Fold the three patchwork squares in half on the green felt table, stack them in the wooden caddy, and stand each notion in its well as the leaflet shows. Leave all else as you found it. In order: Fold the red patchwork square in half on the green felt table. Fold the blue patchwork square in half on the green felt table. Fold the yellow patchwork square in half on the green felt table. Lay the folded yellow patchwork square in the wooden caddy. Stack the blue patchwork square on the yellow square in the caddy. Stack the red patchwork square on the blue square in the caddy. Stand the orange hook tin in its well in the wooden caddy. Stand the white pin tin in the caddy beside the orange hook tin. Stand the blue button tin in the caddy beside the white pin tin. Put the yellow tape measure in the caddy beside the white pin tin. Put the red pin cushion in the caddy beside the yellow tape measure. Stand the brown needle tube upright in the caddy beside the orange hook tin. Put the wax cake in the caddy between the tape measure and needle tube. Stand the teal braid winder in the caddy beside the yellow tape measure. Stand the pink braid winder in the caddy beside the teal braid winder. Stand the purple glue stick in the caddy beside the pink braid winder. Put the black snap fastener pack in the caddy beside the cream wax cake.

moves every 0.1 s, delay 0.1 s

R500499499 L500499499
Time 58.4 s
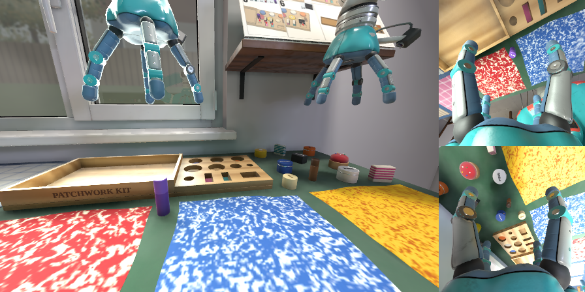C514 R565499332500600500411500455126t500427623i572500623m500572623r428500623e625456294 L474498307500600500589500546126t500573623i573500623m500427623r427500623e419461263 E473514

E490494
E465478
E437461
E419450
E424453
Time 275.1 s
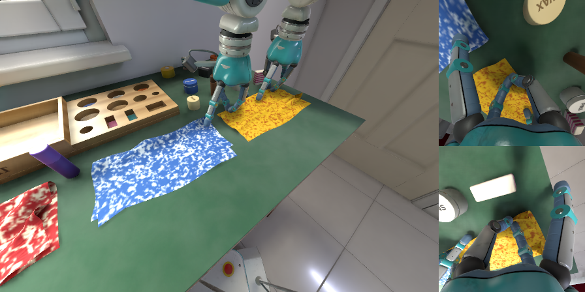C548 R536553357493600506577510437000t500493626i581500619m500504626r419500620e590475307 L504553332498600503422496563000t500502623i583500618m500496623r419500620e450484287 E492548

Ri495500502r504500502 L500499499
R501498499r504500502 L500497499i496500502
R501495499 L500494499i496500502
R501492499 L501490499m500541450
R501490498 L501488499
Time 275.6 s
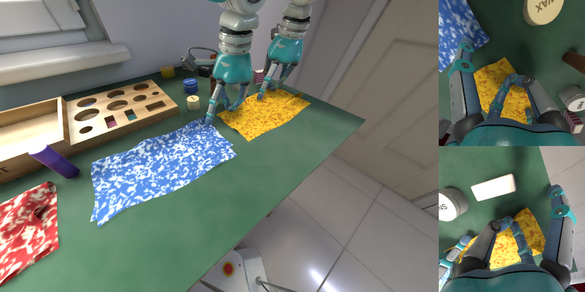C548 R537552357493600506577509437000t500493626i575500622m500504626r424500622e590475307 L504552331498600503423496563000t500502623i577500621m500496623r419500620e449483287 E492548

R501487498 L501488499
R501486497 L501487498
R501486497 L501486497
R501485497 L501485497
R501484497 L502484497t500473476i501500500m500537462
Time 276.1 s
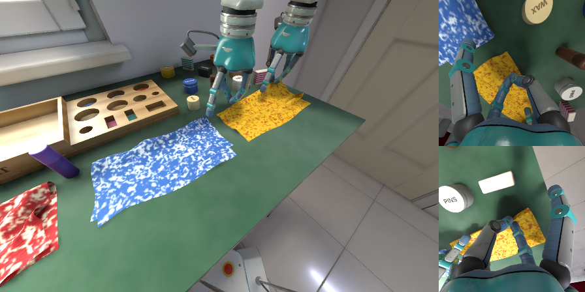C548 R537546356493600506577509437000t500493626i575500622m500504626r424500622e592471307 L505545331498600503423496563000t500502623i576500622m500496623r419500620e448480288 E492548

R502484496 L502483497i502500499r495500497
R502484496 L502483497t500477480i496500501m500533469r498500499
R501483496 L502483497t500481484i494500502m500528476r501500500
R501483496 L502483496t500485488i494500502m500522483r504500502
R502483496 L502483497t500490492i494500502m500515489r504500502
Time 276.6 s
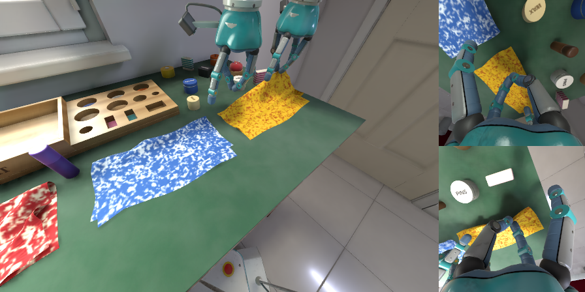C548 R538537354493600506577509437000t500493626i575500622m500504626r424500622e595467306 L506537330498600503422496563000t500503623i572500623m500496623r419500620e446476289 E492548

R502484496 L502483497t500497497i494500502m500504497r506500503
R501484497 L501484497t500499498i502500499m500501498r501500500
R500484497 L501484497i510500496r497500498
R500485497 L501484498t500498498i514500495r494500496
R500486497 L500485498i512500495m500502499r494500496
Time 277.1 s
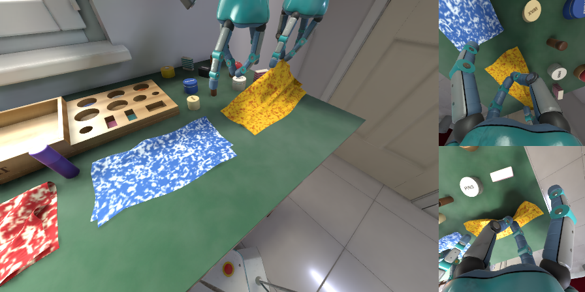C548 R538529353493600506577509437000t500493626i575500622m500504626r424500622e597462305 L507528328498600503422496563000t500506622i574500622m500495622r422500621e445471290 E492548

R500486498 L499487498i508500496r495500497
R500487499 L499488499i505500497r496500498
R499488499 L499488500r497500498
R499490499 L499490500t500503501i513500490m500497502r488500491
R499492500 L499492500t500504500i511500492m500497500r489500492
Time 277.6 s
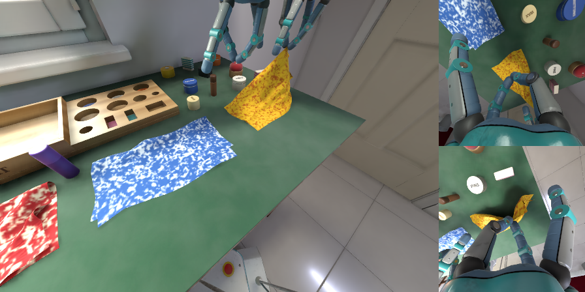C548 R538523353493600506577509437000t500493626i575500622m500504626r424500622e598459305 L506522328498600503422496563000t500506622i585500617m500495622r415500617e445467290 E492548

Lt500502499i505500496m500499499r494500496
Lt500488490i498500501m500518485r502500501
R500498499 Lt500475480i496500503m500533468r504500503
Lt500473474i495500504m500535458r505500504
R500498499500500501500 Lt500479481i494500504m500528470r506500504
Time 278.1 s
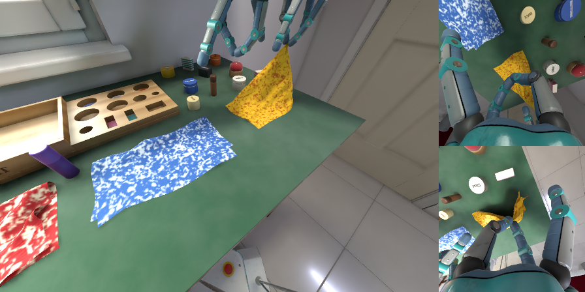C548 R538522353493600506577509437000t500493626i575500622m500504626r424500622e597458305 L506521329498600503422496563000t500505619i591500613m500498618r409500613e444466290 E492548

R500499499 Lt500484487m500521480
Lt500490492i494500504m500514489r506500504
L500499498t500496497i494500503m500505496r506500503
Lt500503501i494500503m500496502r506500503
Lt500505502i494500503m500493503r506500503
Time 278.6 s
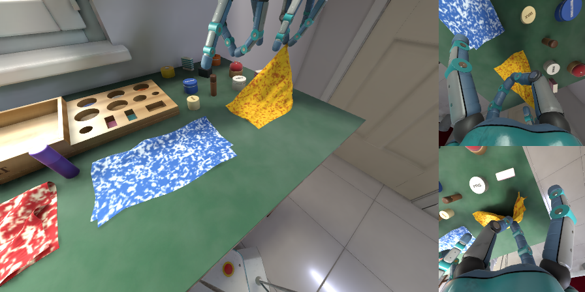C548 R538522353492600506577510437000t500493626i575500622m500504626r424500622e598459305 L506521328498600503423497563000t500506619i582500619m500497618r418500618e444466290 E492548

Li498500501r503500502
Lt500496498i503500499m500505497r498500499
Lt500481487i505500498m500525480r495500498
Lt500471475i502500499m500536461r497500499
Lt500477480i496500502m500530468r504500502
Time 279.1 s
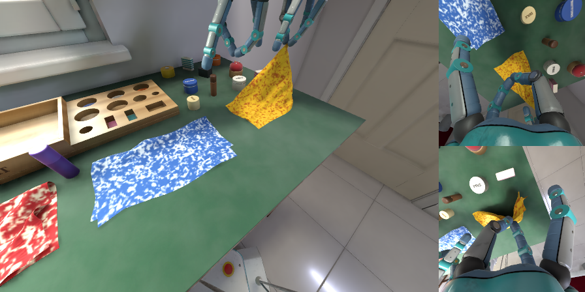C548 R538522353492600506577510437000t500493626i575500622m500504626r424500622e598459305 L506521328498600503423496563000t500505619i583500619m500498617r418500619e444467290 E492548

Lt500482485i494500503m500523478r506500503
Lt500488490i494500503m500515487r506500503
Lt500494495i494500503m500507494r506500503
Lt500501500i494500503m500499501r506500503
Lt500505502m500492504r504500501
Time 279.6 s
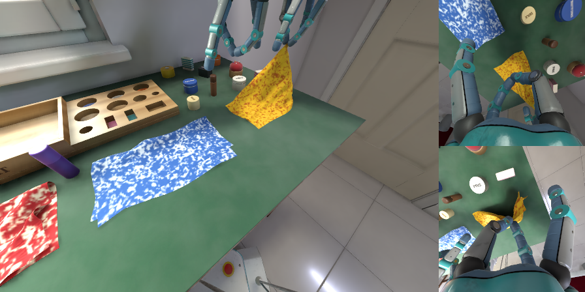C548 R538522353492600506577510437000t500493626i575500622m500504626r424500622e598459305 L506521328498600503422496563000t500506619i575500622m500498617r425500622e444466291 E492548

Lt500505502i502500499r498500499
Lt500499499i508500496m500500499r492500496
Lt500484489i510500495m500521483r490500495
Lt500473477i506500496m500534464r494500497
Lt500475478i500500499m500531465r500500499
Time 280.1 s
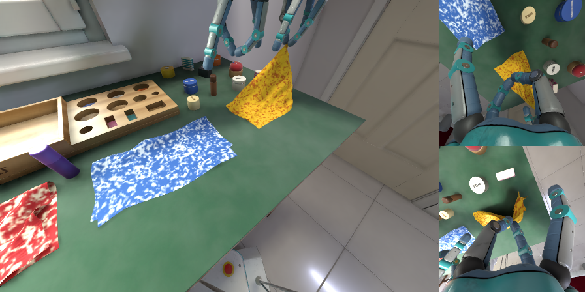C548 R538522353492600506577510437000t500493626i575500622m500504626r424500622e598459305 L506521328498600503422496563000t500506618i580500620m500498616r420500620e444466291 E492548

Lt500480483i495500503m500525475r506500503
Lt500486488i494500503m500518484
Lt500492493i494500503m500511491r506500503
Lt500498498i494500503m500503498r506500503
Lt500504502i494500502m500494504r506500502
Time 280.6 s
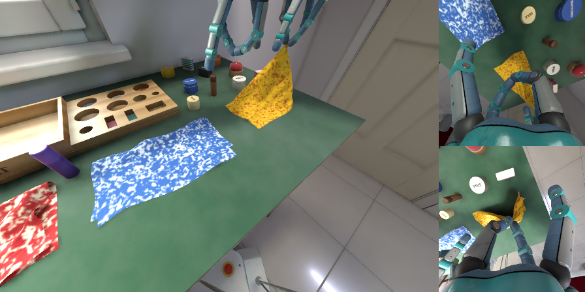C548 R538522353492600506577510437000t500493626i575500622m500504626r424500622e598459305 L506521328498600503422496563000t500506618i575500622m500499615r425500622e444466290 E492548

Lt500506503i498500501m500491506r502500501
Li505500497m500492505r494500497
Lt500491495i511500495m500511493r489500495
Lt500477483i510500495m500530473r490500495
Lt500471475i505500498m500536459r496500498
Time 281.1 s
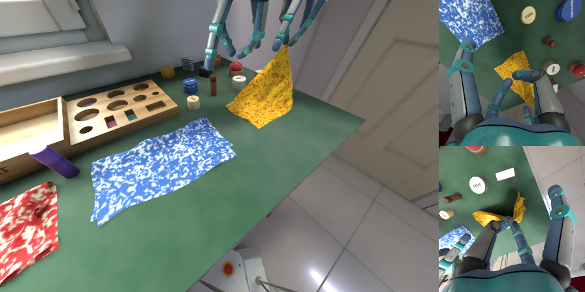C548 R538522353492600506577510437000t500493626i575500622m500504626r424500622e598459305 L506521328498600503422496563000t500507619i578500621m500496617r422500621e444466290 E492548

Lt500477480i497500501m500529468r503500501
Lt500483486i494500503m500522479r506500503
Lt500488491i494500503m500515487r506500503
Lt500493495i494500502m500509493r506500502
L500500500500500499500t500498496i499500500m500503496r501500500
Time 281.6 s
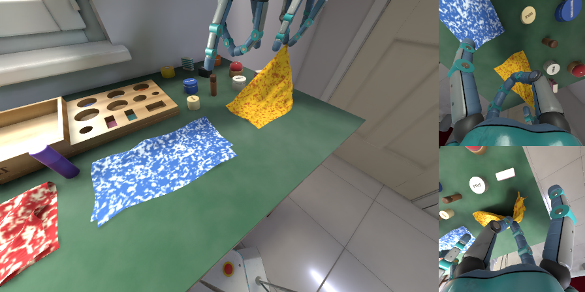C548 R538522353492600506577510437000t500493626i575500622m500504626r424500622e598459305 L506521328498600503422496563000t500506619i575500622m500499616r425500622e444466290 E492548

L500503502500500498500t500510501i511500494m500488503r489500494
L500506504501501498500t500520503i516500491m500474507r484500491
L500508504501501497500t500523505i517500490m500472508r483500490
L500510505501501496500t500515503i514500491m500480505r486500491
L499511507501501496500t500506502m500492502
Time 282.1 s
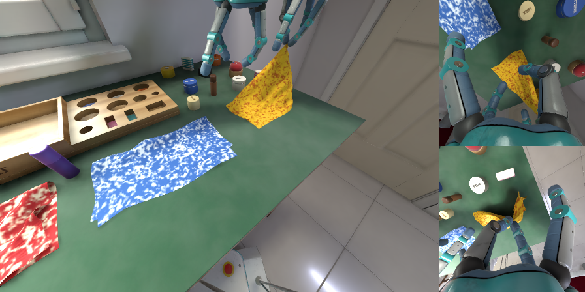C548 R538522353492600506577510437000t500493626i575500622m500504626r424500622e598459305 L506525330502600503423499564037t500526622i589500614m500476622r411500614e443469291 E492548

L500513508501501497500t500500501i505500496m500499501r495500496
L501514507501501497500t500498500m500502500
L502515507501502496500t500497500
L502515508501501496500m500502500
L503515508501501496500t500498500m500502500
